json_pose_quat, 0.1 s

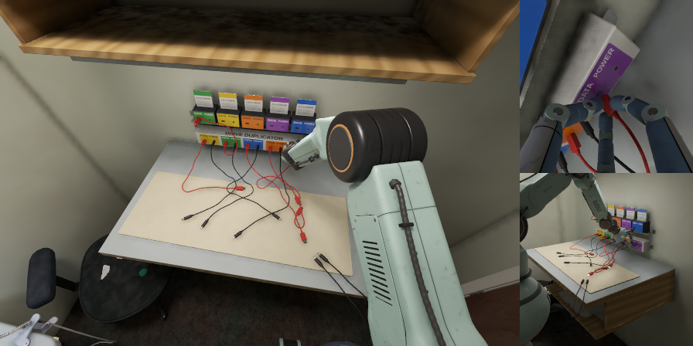R 708 172 918, 74 -1 -67, -67 -3 -74, 11, tips 0 -13 146, 13 7 147, -13 7 147. Base. Head 8 50. Camera 46 221 1554, 64 9 -77, 14 -99 0
{"arm": {"position": [0.708, 0.172, 0.918], "rotation": [0.280, -0.656, 0.637, -0.292], "gripper": 0.011, "thumb": [0.000, -0.013, 0.146], "index": [0.013, 0.007, 0.147], "middle": [-0.013, 0.007, 0.147]}, "base": [0.000, 0.000, 0.000], "head": [0.141, 0.871]}

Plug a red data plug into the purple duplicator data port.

{"arm": {"position": [0.711, 0.172, 0.918], "gripper": 0.019, "thumb": [0.000, -0.012, 0.147], "index": [-0.020, 0.002, 0.127], "middle": [0.020, 0.002, 0.127]}}
